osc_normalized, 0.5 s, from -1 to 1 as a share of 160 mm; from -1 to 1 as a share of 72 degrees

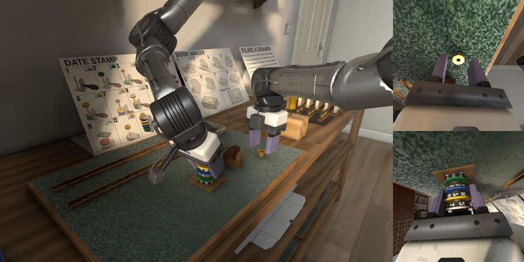R 342 -96 881, -55 -1 -84, 2 -100 0, 46. L 142 -64 872, 0 0 -100, 15 99 0, 45. Base. Camera 719 208 1157, -69 -62 -37, -67 74 1

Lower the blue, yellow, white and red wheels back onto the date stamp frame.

[-0.002, 0.000, -0.018, 0.000, 0.000, 0.000, -0.33, 0.001, 0.000, -0.100, 0.000, -0.001, -0.003, 0.62, 0.000, 0.000, 0.000]
